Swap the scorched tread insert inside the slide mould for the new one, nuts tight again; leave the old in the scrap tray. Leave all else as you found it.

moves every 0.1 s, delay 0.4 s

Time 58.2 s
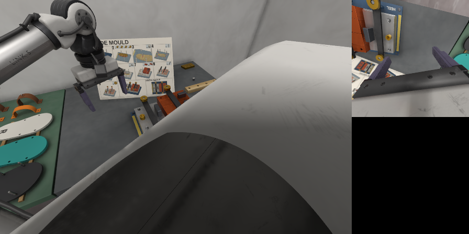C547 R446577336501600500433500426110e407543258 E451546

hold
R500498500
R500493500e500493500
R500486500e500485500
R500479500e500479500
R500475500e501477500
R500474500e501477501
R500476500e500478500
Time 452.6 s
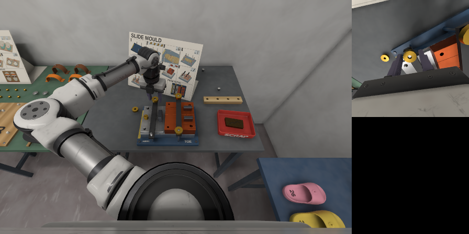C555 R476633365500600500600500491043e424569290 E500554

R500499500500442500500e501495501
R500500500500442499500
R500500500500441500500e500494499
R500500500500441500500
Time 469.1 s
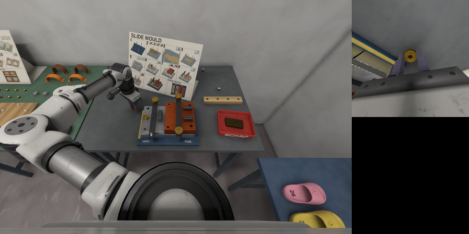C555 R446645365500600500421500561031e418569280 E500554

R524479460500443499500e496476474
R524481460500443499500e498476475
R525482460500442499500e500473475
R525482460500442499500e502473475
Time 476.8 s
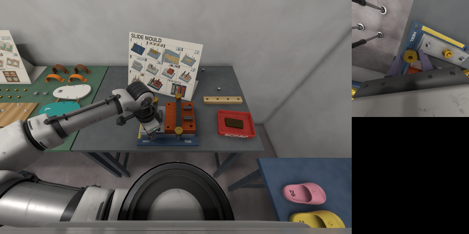C555 R475632316500600500429500570043e411559253 E500554

R500500500501441499500
R500500500501441499500e502492499
R501500500500441499500
R501500500500441500500
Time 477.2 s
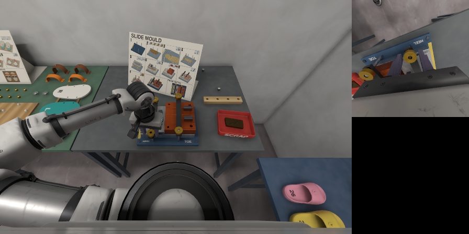C555 R475632316500600500400500493043e412557253 E500554

R500500500500442500500e502492501
R499500500501442500500
R500499500501445500460
R500500500500464500460e501495501
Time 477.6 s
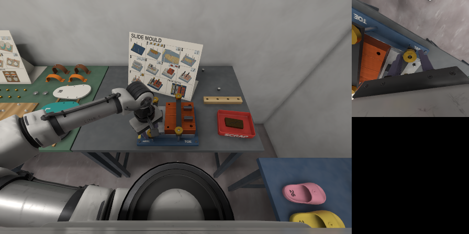C555 R475632316500600500440500420043e412554253 E500554

R500500500500486500460
R500500500500498500460
hold
hold
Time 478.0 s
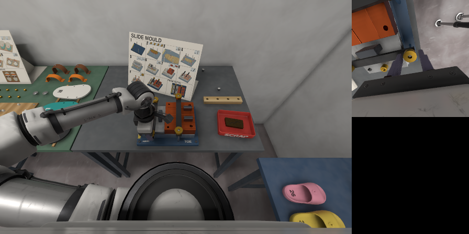C555 R475632316500600500514500401043e413551253 E500554

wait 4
R500500500500524500500
R500500500500547500500e498507498
R501500500499558500500
R501500499499558500500e498505499
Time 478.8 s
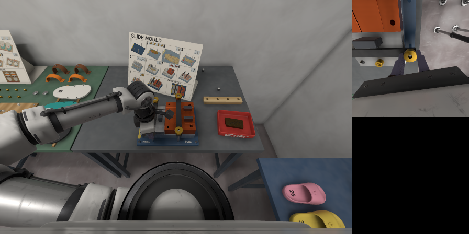C555 R475632316500600500519500402031e413551253 E500554

R500500499499559500500
R500500499499559500500
R500500499499559500500e499506500
R500500499499559501500
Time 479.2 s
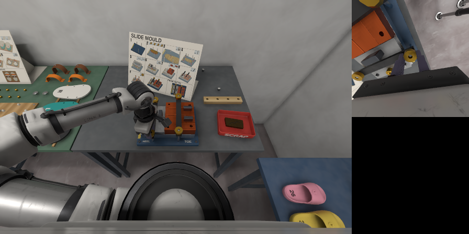C555 R475632316500600500457500410031e413554253 E500554

R500500499499559501500
R500500499499559501500e498505500
R500500499499559501500
R499500499499559502500e500502503
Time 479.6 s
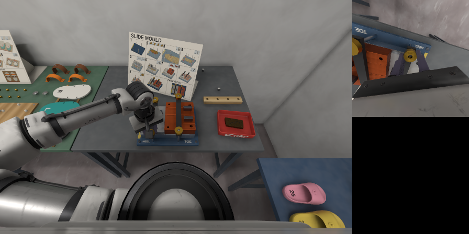C555 R475632316501600501404501472031e412557252 E500554

R499500499500559502500
R499500499500559501500e500502500
R499500499500559501500
R499500499500559501500
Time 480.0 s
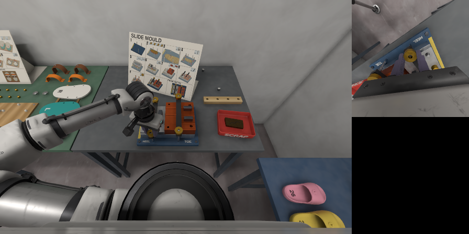C555 R475632316501600500416501554031e411560252 E500554

R499500499500558501500e500504501
R499500499500558501500
R499500500500559501500e500501501
R499500500500559501500
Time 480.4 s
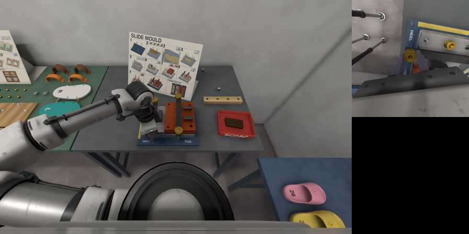C555 R475632316501600500484500599031e411562252 E500554

R499500500501559501500e500501499
R499500500501559501500
R499500500500559501500
R499500500500559501500e500504501
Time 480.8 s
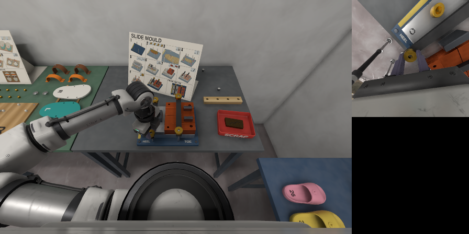C555 R475632316501600499563500577031e411563252 E500554

R499500500500559501500
R500500500500555501512e500500501
R500500500500535501500
R500500500500514501500
